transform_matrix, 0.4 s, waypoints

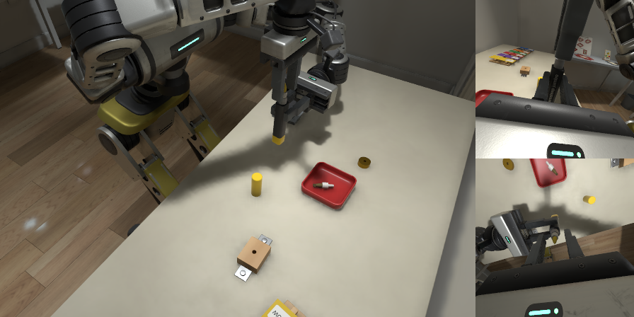R 414 -61 182, 0 0 -100, -4 -100 0, 38. L 412 -57 123, -8 -100 0, -100 8 0, 21. Base. Camera 667 -557 570, -41 55 -73, 81 59 -1
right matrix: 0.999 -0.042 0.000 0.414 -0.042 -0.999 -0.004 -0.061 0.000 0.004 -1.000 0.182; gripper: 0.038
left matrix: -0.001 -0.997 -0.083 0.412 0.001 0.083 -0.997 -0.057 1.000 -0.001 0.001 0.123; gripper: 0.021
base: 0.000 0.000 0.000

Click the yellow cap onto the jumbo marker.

right matrix: 0.999 -0.042 -0.001 0.420 -0.042 -0.999 -0.005 -0.066 -0.001 0.005 -1.000 0.221
left matrix: 0.002 -0.996 -0.085 0.413 -0.007 0.085 -0.996 -0.057 1.000 0.003 -0.007 0.122; gripper: 0.001
